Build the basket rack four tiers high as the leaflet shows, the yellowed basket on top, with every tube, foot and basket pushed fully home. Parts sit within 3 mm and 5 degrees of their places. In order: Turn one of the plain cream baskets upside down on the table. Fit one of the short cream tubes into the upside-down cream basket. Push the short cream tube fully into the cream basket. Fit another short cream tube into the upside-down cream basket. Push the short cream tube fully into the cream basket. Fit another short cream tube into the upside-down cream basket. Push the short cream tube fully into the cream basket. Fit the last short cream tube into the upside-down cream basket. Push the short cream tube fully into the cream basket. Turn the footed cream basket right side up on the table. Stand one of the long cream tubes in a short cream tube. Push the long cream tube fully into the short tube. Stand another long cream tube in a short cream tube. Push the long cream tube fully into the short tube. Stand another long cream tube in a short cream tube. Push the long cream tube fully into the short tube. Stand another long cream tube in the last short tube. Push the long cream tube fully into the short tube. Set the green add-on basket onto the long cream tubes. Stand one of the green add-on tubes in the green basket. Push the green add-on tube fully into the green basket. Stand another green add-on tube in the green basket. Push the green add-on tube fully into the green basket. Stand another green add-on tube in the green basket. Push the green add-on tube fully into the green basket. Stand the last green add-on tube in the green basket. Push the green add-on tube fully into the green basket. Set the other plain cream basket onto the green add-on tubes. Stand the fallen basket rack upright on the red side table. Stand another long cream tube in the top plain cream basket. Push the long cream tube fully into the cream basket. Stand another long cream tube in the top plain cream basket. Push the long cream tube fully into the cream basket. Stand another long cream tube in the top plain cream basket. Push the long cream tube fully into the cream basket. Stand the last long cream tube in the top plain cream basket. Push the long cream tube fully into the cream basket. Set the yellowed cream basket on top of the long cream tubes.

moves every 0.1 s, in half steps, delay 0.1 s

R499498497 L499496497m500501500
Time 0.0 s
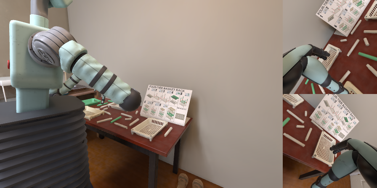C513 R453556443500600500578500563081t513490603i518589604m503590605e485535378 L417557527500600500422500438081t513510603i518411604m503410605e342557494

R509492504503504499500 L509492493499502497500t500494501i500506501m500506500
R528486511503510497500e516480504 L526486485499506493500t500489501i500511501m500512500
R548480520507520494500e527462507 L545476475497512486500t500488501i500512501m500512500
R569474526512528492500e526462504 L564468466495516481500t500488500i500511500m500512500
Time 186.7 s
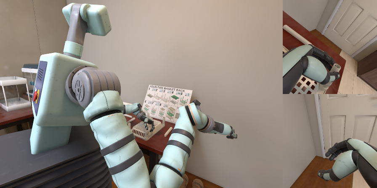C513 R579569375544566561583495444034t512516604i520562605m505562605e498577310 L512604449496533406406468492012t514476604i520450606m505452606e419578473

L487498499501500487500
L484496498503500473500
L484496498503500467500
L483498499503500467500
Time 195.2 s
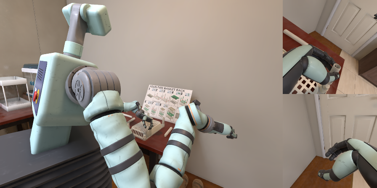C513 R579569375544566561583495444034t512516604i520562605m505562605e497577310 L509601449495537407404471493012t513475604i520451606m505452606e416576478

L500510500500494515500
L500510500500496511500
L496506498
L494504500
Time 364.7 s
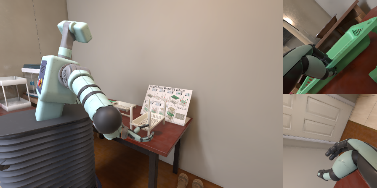C513 R509586412586471541550557435036t513515605i521564605m506563605e468545354 L363614609466588533564547439000t511465604i519456606m502455604e337587530

L501464498511498511500
L501470498509500510500
L498476499508500508500
L498486499
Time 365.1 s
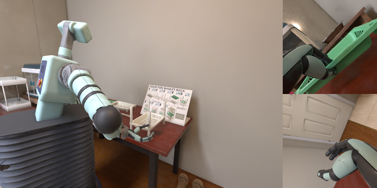C513 R509586412586471541550557435036t513515605i521564605m506563605e468545354 L363607609460583538561555443000t511465604i519456606m502455604e338587530

hold
hold
L516488492499508502500e495496507
L535476482499518502500
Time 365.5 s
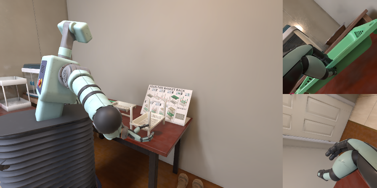C513 R509586412586471541550557435036t513515605i521564605m506563605e468545354 L363605609458582539560557444000t511465604i519456606m502455604e338587530

L554464475497528501500
L569456468496534500500t504474487i496518491m502513493
L574454463497536501500
L574456463497538503500e501494513
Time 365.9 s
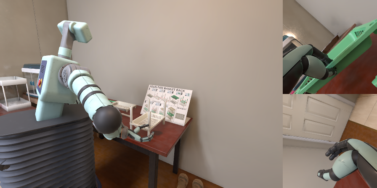C513 R509586412586471541550557435036t513515605i521564605m506563605e468545354 L375598604466582545547557432000t511465604i519457606m503455605e337587530

L572458463497538503500e503492519
L571458460497538501500e506494518
L569458459496538500500e510494517
L569460459496538500500e516492519
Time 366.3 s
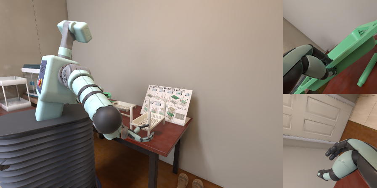C513 R509586412586471541550557435036t513515605i521564605m506563605e468545354 L391589596478583552525556421000t511465604i520457606m504455605e337586533

L567462458497538501500e517492522
L567462458497538501500e521492524
L565462458495538502500e523490523
L565464458495538502500e526488521
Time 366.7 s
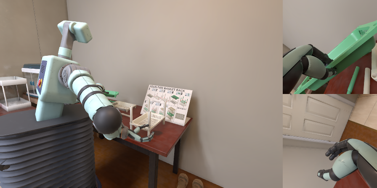C513 R509586412586471541550557435036t513515605i521564605m506563605e468545354 L407581587492584553500554416000t511465604i520457606m504455605e341584537

L563466457496538500500e528488522
L563466457496538500500e529488523
L561466456496538500500e531488524
L562466454496538500500e533486525
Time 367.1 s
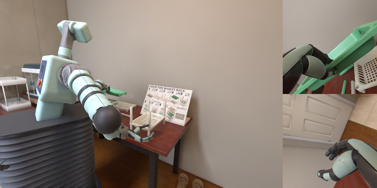C513 R509586412586471541550557435036t513515605i521564605m506563605e468545354 L422574577506586551475551417000t511465604i520457606m504455605e347582542

L560468454497538501500e534484523
L558470453497538501500e534482523
L558470453496538500500e534480523
L558470453496538500500e536480523
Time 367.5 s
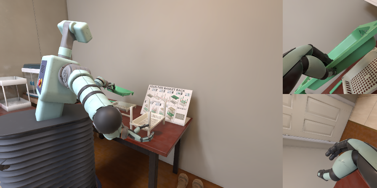C513 R509586412586471541550557435036t513515605i521564605m506563605e468545354 L436568567518587545452548427000t511465604i520457606m504455605e355579546

L557472452496540500500e536478523
L555474451496540500500e536476523
L555474451496538500500t506474488i495518491m500513492e537474522
L554474449495538502500e537472520
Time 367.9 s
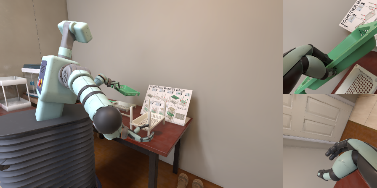C513 R509586412586471541550557435036t513515605i521564605m506563605e468545354 L450563556529589536432545442000t511465604i520457606m504455605e363575551

L552474448495538502500e535470519
L552476448494538500500
L552478448494540500500
L552480448496540500500
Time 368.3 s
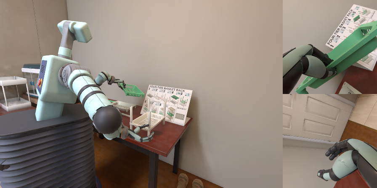C513 R509586412586471541550557435036t513515605i521564605m506563605e468545354 L462559544535590524418542462000t511465604i520457606m506455605e371569554

L550480447496538500500
L549480444494538500500
L547480444494538500500
L547482444496540500500
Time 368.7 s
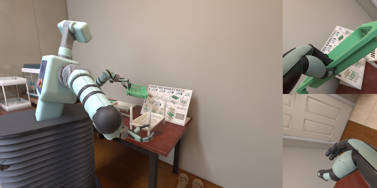C513 R509586412586471541550557435036t513515605i521564605m506563605e468545354 L474555532539591510409540486000t511465604i520457606m506455605e380563556

L547484444496540500500
L545484443494538500500
L543484442494538500500t506474487
L544486440496538500500
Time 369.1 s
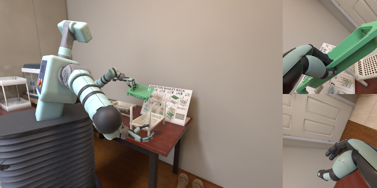C513 R509586412586471541550557435036t513515605i521564605m506563605e468545354 L484553519539592496409539512000t511465604i520457606m506455605e389556555

L542490440496536500500
L540492441496536500500
L532500448496532500500
L525510456496526500500
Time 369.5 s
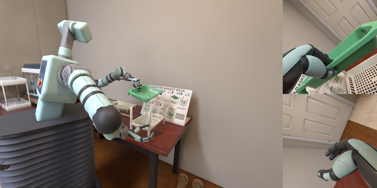C513 R509586412586471541550557435036t513515605i521564605m506563605e468545354 L494552505534592483415538536000t512465604i520457606m506455605e400550551

L517522470496518498500
L509530482498510499500
L501526492
L497516497498502499500t507474487m498514491
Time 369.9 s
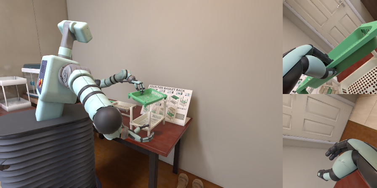C513 R509586412586471541550557435036t513515605i521564605m506563605e468545354 L499557498531592477421538548000t512465604i520457606m506455605e404551546

L498506499
hold
L497496501
hold
hold
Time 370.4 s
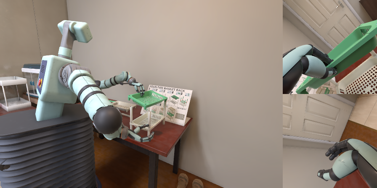C513 R509586412586471541550557435036t513515605i521564605m506563605e468545354 L499560497530592476421539548000t512465605i520457606m506455605e403552545

hold
L496496500
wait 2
L497504501500484496500
L497512501499472493500
L497512501500480496500
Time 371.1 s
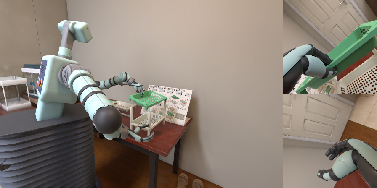C513 R509586412586471541550557435036t513515605i521564605m506563605e468545354 L499561498534591478418540541000t512465605i520457606m506455605e402553545

L498510499
L499508497
L501504498
L502502496
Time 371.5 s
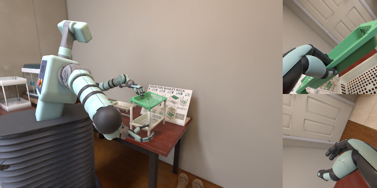C513 R509586412586471541550557435036t513515605i521564605m506563605e468545354 L499564498536591480417541537000t512465605i520457606m506455605e401557544

L502500496499500497500
L500506500496500494500
L495512502494500489500
L492516503492500488500t508474486i495517491m498515490
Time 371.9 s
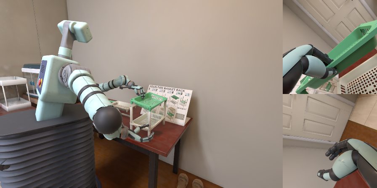C513 R509586412586471541550557435036t513515605i521564605m506563605e468545354 L500566497539590478418544536000t512465605i520457606m506455605e400558543

L491516505492500488500
L491514505494500489500
L492510503493498491500t508474487m499514491
L495508502495498491500
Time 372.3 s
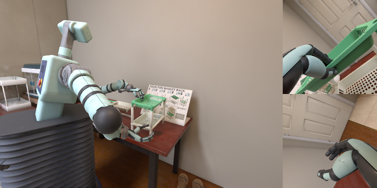C513 R509586412586471541550557435036t513515605i521564605m506563605e468545354 L499569498546585474422553533000t512465604i519457606m504455605e395564542

L495508502496500494500
L496506500497502497500
L496504500497500497500
hold
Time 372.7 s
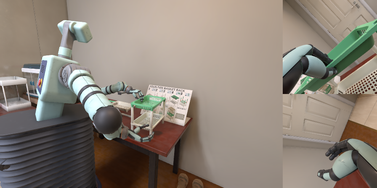C513 R509586412586471541550557435036t513515605i521564605m506563605e468545354 L499572498550582471424557532000t513465604i519457606m507455604e393567541

hold
L498500499
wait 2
L502470496507500509500t506474487m497515490
L507440494513500521500
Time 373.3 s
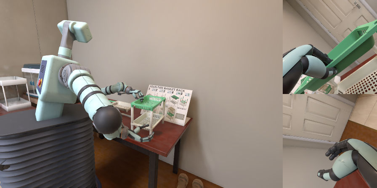C513 R509586412586471541550557435036t513515605i521564605m506563605e468545354 L499572498550582471424558531000t513465604i519457606m507455605e392567541

L503434497515500521500
L496446500513500516500m499514491
R496496500 L493468501
L495486502501500503500m499513492
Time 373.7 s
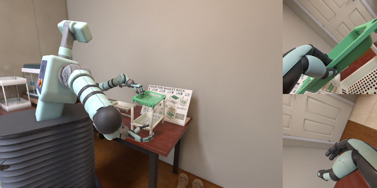C513 R509586412586471541550557435036t513515605i521564605m506563605e468545354 L499561498538590480417543536000t513465604i519457606m505455604e401556544

hold
hold
Lm498514491
hold
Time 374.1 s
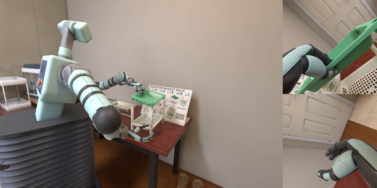C513 R509586412586471541550557435036t513515605i521564605m506563605e468545354 L499559498536591480416541536000t513465604i519457606m507455604e402555545

L497502501501504498500
L498512504503508499500
L498518504
L497514501500504500500t506475487m499513492
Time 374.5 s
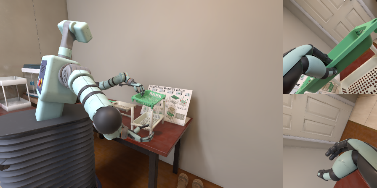C513 R509586412586471541550557435036t513515605i521564605m506563605e468545354 L499561498536591480418541539000t513465604i519457606m505455604e401555545

L498510499
L501506498
L502504496m498514491
L502500494
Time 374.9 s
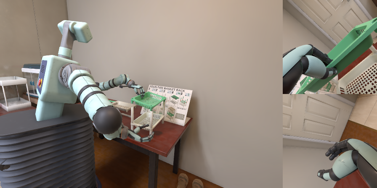C513 R509586412586471541550557435036t513515605i521564605m506563605e468545354 L499564498536591480418541541000t513465604i519457606m506455604e401556544

L502502496500500496500
L497510501495500491500
L494514504492500488500m499513492
L492516503493500486500
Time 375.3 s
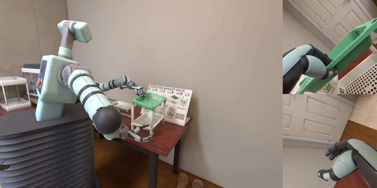C513 R509586412586471541550557435036t513515605i521564605m506563605e468545354 L500566498538590478420544540000t513465604i519457606m505455604e400558543

L492514503494500489500
L492512503494500489500t505475488i496517492m498514491
L492510503495500491500
L493508501496500494500
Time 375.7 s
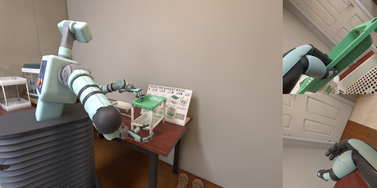C513 R509586412586471541550557435036t513515605i521564605m506563605e468545354 L499570498546585474424553538000t513465604i520457606m506455604e395564542

L493506501496500494500m500512493
L496504500498500495500
L497502501499500497500
L497504501
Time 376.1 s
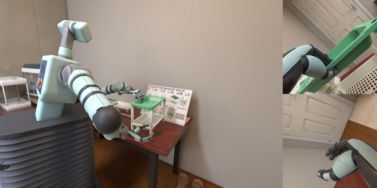C513 R509586412586471541550557435036t513515605i521564605m506563605e468545354 L499572498550582472426557536000t512465604i520457606m503455604e393566542

hold
hold
L503472497506500511500
L507444494513500521500
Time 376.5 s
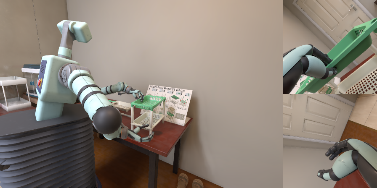C513 R509586412586471541550557435036t513515605i521564605m506563605e468545354 L499571499549583472426556536000t512465604i520457606m503455605e395564543

L504436495513498521500e546448508
L496446500510498517500e534456507
L493466501507500509500
hold
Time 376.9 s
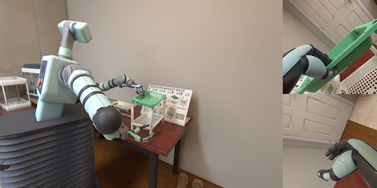C513 R509586412586471541550557435036t513515605i521564605m506563605e468545354 L499561498537590479419543540000t512465604i520457606m503455604e401556544

hold
hold
hold
hold
L496504500497500503500
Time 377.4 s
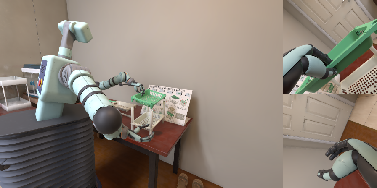C513 R509586412586471541550557435036t513515605i521564605m506563605e468545354 L499560498536591480418541541000t512465604i520457606m503455604e402555545

L497512501496500505500
L498514499
L498510499
L498506499t504475488i495517491m501511493
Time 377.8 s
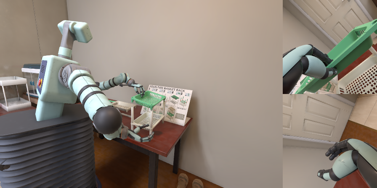C513 R509586412586471541550557435036t513515605i521564605m506563605e468545354 L499563498534592479417540540000t512465604i520457606m503455604e402556544

L501504498
L503502497
L503500497m498513492
L498506499498500495500
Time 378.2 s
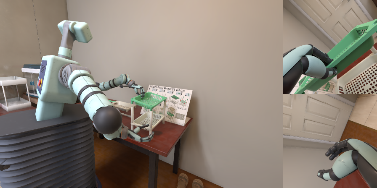C513 R509586412586471541550557435036t513515605i521564605m506563605e468545354 L500564498534592479417540540000t512465604i521457606m507455604e402556543

L495512502494500489500
L492516503492500488500
L492516503494500489500
L492514503494500489500
